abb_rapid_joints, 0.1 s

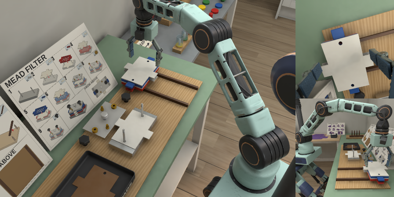R joints 23 49 9 54 -7 78 -115, 638 -201 903, -1 0 -100, -98 -18 1, 116. Torso joints 239. Base. Camera -52 665 1824, 42 -54 -73, -79 -62 1
MoveAbsJ [22.6,49.0,9.4,53.8,-7.2,78.2,-115.3], vmax, fine, tool0;
g_MoveTo 115.8;
Set_torso [239.4];
Set_base [0.0,0.0,0.0];

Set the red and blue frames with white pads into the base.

MoveAbsJ [22.8,49.2,9.5,55.8,-7.2,75.3,-115.4], vmax, fine, tool0;
